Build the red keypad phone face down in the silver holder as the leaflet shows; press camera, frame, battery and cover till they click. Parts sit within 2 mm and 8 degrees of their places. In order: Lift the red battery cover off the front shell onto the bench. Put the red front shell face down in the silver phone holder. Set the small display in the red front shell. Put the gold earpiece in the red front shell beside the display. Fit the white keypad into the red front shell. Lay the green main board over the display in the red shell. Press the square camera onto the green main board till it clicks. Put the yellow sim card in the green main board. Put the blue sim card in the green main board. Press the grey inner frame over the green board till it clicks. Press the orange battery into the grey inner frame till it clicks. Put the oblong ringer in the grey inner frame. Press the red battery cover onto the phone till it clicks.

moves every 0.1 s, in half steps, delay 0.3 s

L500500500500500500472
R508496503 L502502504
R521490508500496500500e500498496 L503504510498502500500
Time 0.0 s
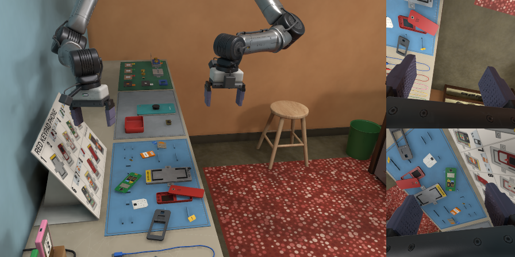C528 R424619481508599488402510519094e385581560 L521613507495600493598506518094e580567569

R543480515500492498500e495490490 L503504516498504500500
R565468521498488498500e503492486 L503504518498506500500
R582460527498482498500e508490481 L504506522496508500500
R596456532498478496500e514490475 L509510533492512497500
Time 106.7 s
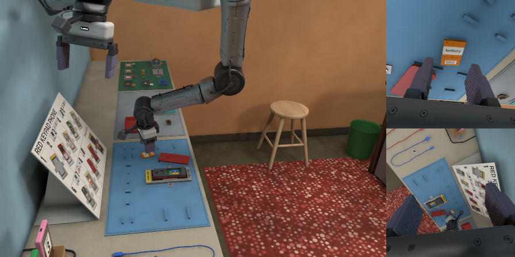C528 R436563437486598487401487510094e398531511 L453679546502598520458483589049e526599534

L500514504490498501494
L500528506480498502500
L499536510474498504500
L498538506474498504500
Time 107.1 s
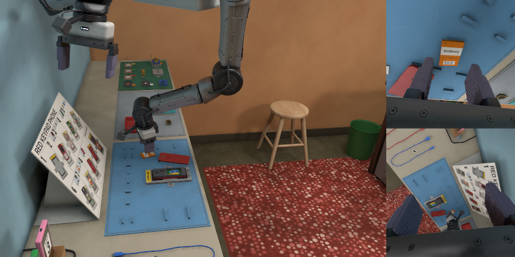C528 R436563437486598486401487510094e398531511 L452679547503598520458483589049e526599534

L500532504484500503500
L500520502
L500510498498500500500
hold
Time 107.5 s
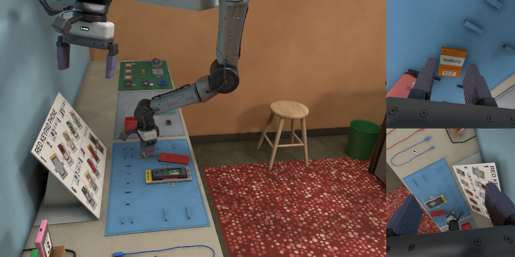C528 R436563437486598486401487510094e398531511 L452686548500600503457498590043e523599538

hold
L500500500500500500489
hold
hold
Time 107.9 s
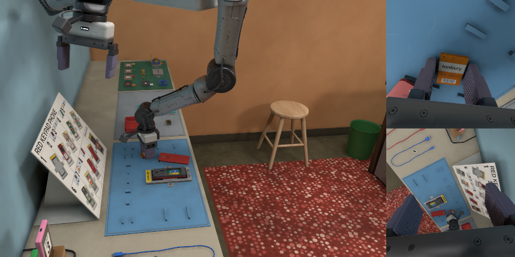C528 R436563437486598486401487510094e398531511 L452689548500600500457500590043e521599538

hold
hold
hold
L502488498
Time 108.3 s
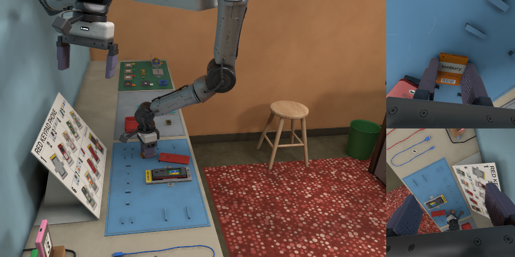C528 R436563437486598486401487510094e398531511 L452689548500600500457500590035e521599538

L504474494502500502500
L518460481505504510500
L531454462506510523500e590500459
L549458444506514531500
L558468432503518534500
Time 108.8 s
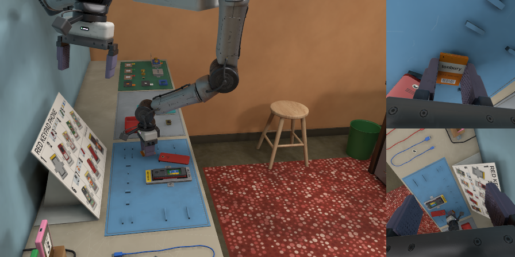C528 R435563437486598486401487510094e398531511 L453685547498600501458499591035e523599538

L562478427498520522500
L564488425492522503500
L558498424492520477500
L556504430497518460500
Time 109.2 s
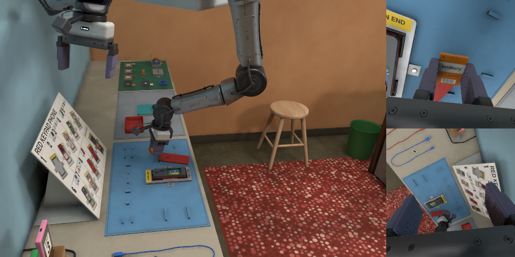C528 R436563437486598486401487510094e398531511 L463677535478597505470488595035e545598527

L547512438503516458500
L542522449507512464500
L526524470504506478500
L511522487
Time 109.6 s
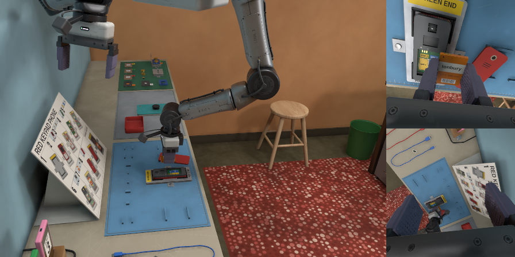C528 R435563437486598486401487510094e398531511 L476676520496600504482495598035e552595514

L504514498500500498500
hold
hold
L498502500
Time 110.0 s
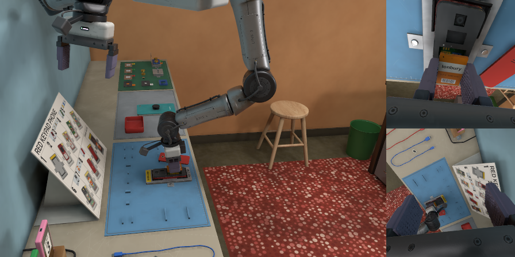C528 R436563437486598486401487510094e398531511 L481681514510599506486495599035e548595508

L500506500
L500508500
L500506500
hold
L498502498
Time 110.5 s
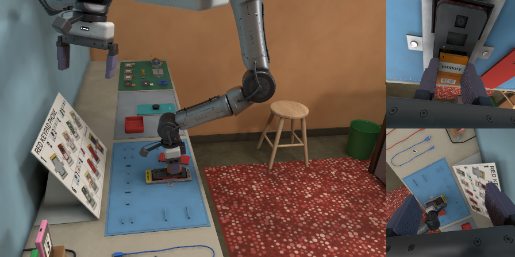C528 R436563437486598486401487510094e398531511 L481682514510599507486495599035e547596509

L496500496
L496500496
L498502496496500506500
L500504498491500511500
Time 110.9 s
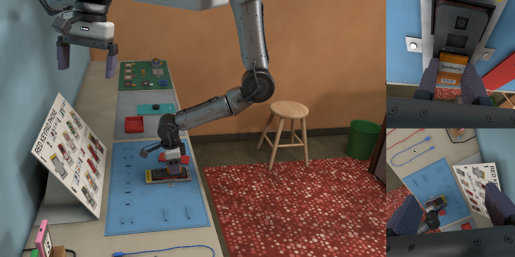C528 R436563437486598486401487510094e398531511 L481683514510599506486495599035e547596509

L502506498491500513500
L502506500493500511510
L500502500495500508506
L500500500
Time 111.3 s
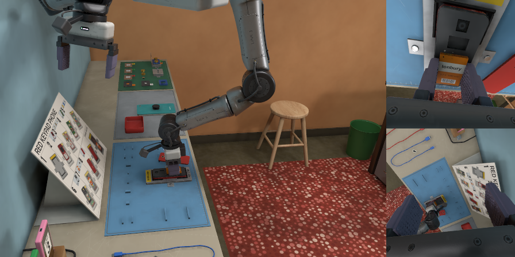C528 R436563437486598486401487510094e398531511 L480683513506600503486497599035e548596509

hold
hold
hold
hold
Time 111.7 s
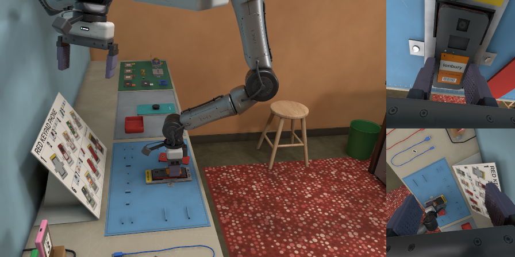C528 R436563437486598486401487510094e398531511 L480684513500600500486500599045e550595510

L500496500
L500492500
L500488498
L500484500500500500472
L500486500
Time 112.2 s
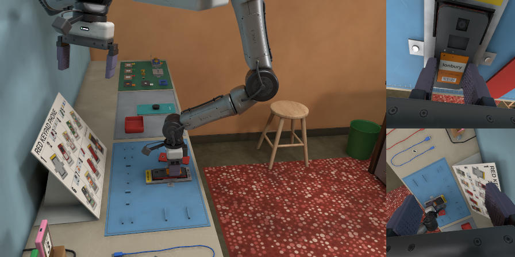C528 R436563437486598486401487510094e398531511 L480684513500600500486500599041e550595510

L502490500
hold
hold
hold
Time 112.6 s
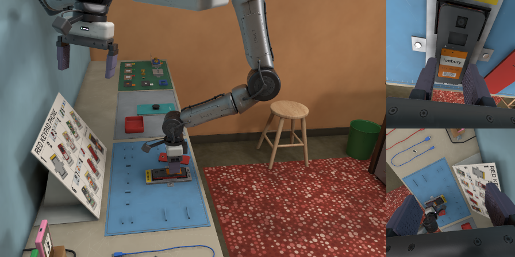C528 R436563437486598486401487510094e398531511 L480681513500600500486500599041e552595510

hold
hold
hold
L498506500
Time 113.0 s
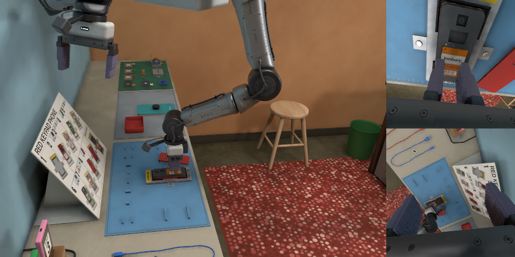C528 R436563437486598486401487510094e398531511 L481680513500600500486500599016e552594509

L498512502
L498514502
L500514502
L500514500
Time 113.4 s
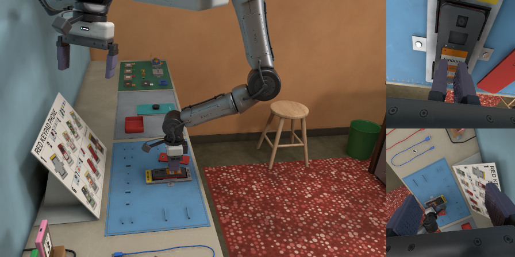C528 R436563437486598486401487510094e398531511 L480681513500600500486500599013e552595510

L500514500
L500512500
L500514500
L500516500
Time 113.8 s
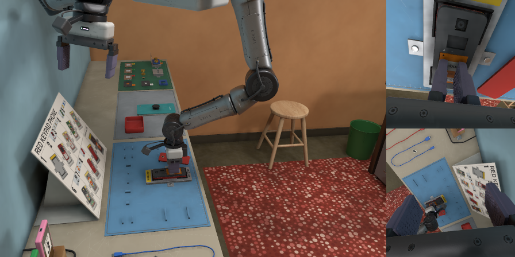C528 R436563437486598486401487510094e398531511 L480684514500600500486500599013e550595510

L500518500
hold
Le492502495
L500512500
L500506500
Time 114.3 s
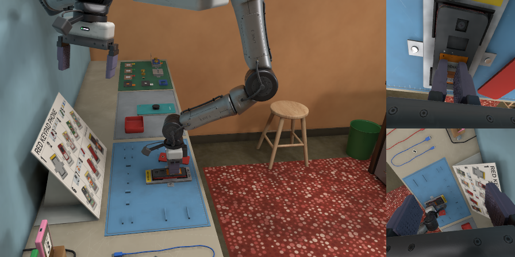C528 R436563437486598486401487510094e398531511 L480684514500600500486500599013e550595510

L500502500
L500498500
L500492500
L500486500
L500482500
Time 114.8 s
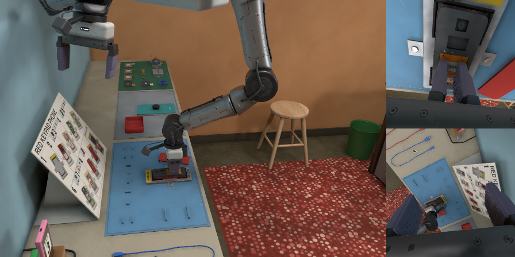C528 R436563437486598486401487510094e398531511 L480684514500600500486500599013e550595510

L500480500
L502486500
hold
hold
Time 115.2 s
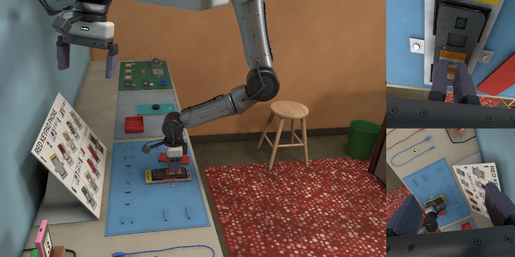C528 R436563437486598486401487510094e398531511 L480682514500600500486500599013e551595509

L498500500
hold
hold
B502502500
B510511500
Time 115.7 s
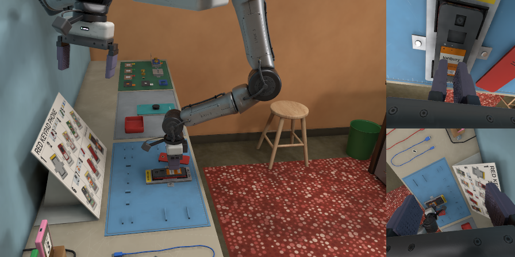C528 R436563437486598486401487510094e398531511 L480680514500600500486500599013e552594509

B521522500
B531532501
B537538501
B539540500
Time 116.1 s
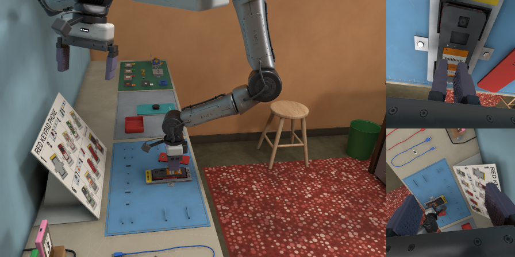C528 R436564434486598487401487510094e398531508 L481680511500600500486500599013e552594507

B536538500
B530532500
B521522500
B510510500
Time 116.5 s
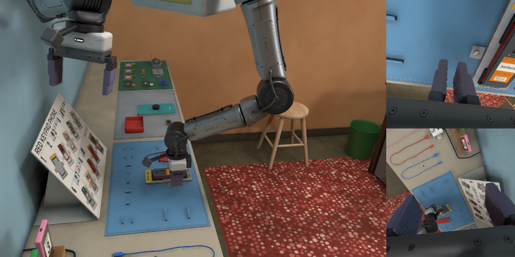C528 R440563410486598486401487510094e402531487 L484680487500600500486500599013e555594486

hold
L499502508
hold
hold
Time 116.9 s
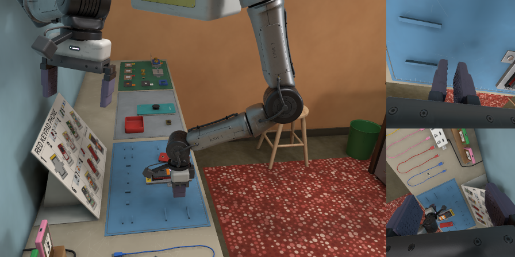C528 R441563399486598486401487510094e404531473 L486680476500600500486500599013e558594472

hold
hold
L498488494500502500525
L495478482498504502500
L490476453491512513500
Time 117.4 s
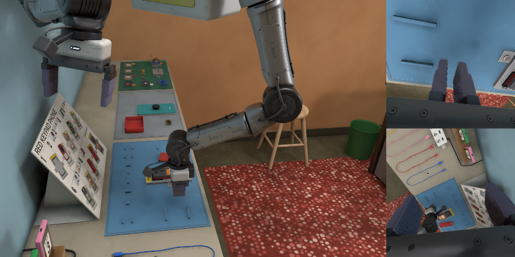C528 R441563400486598486401487510094e404531474 L486680477500600500486500599013e557594472

L486482429482524525500
L483490412474536528500
L479496408468542526500
L478500404471548512500
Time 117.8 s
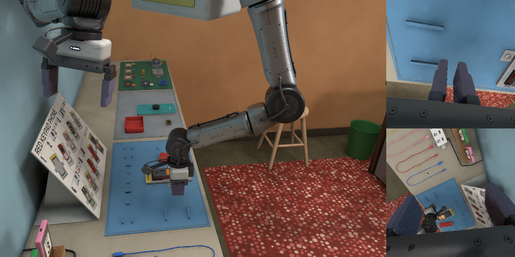C528 R441563400486598486401487510094e404531474 L485676472496600497490502599017e559593469

L478504400474550496500
L474508396477550482500
L478510400482548474500
L477510406488540471500
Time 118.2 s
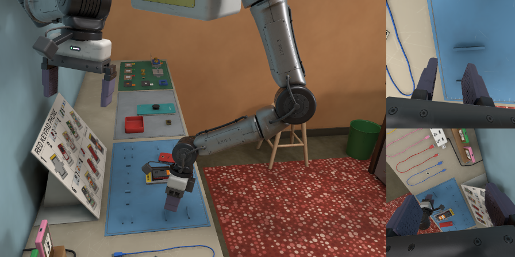C528 R441563400486598486401487510094e404531474 L481675453477595482519523596038e562589458

L481512414492532471500
L485514437496522480500
L491514459497512490500
L497508484
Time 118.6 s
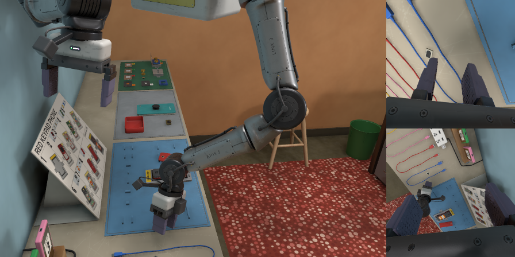C528 R441563400486598486401487510094e404531474 L476677431485596476554529579038e550586443

hold
hold
hold
L494512500518500503484
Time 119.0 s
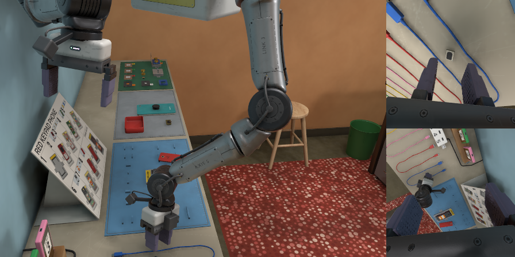C528 R441563400486598486401487510094e404531474 L473680421492596474565525572038e542586438

L486522499538500507500
L480530494549500510500e463500491
L482534497553500510500e451512512
L488530503538500507500e456514519
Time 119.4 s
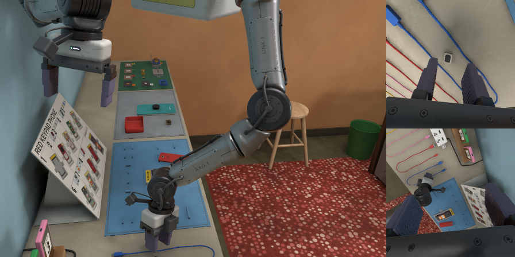C528 R441563400486598486401487510094e404531474 L473682421490598483565519574038e541585438

L494522504
L500512502
L500506500500500500489
hold
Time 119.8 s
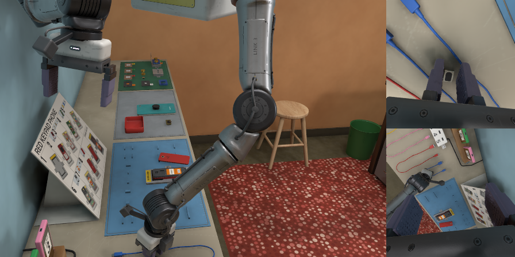C528 R441563400486598486401487510094e404531474 L469688421484598513564500577022e532587439

hold
hold
hold
hold
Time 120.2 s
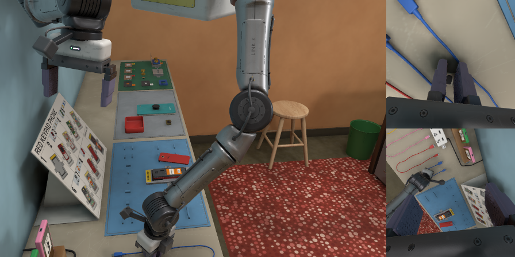C528 R441563400486598486401487510094e404531474 L469689421484598513564500577014e530587439

L501490508
L500478522498502502500
L502474550488508503500
L502476578475512508500
L500480600465514513500
L499484608458516519500
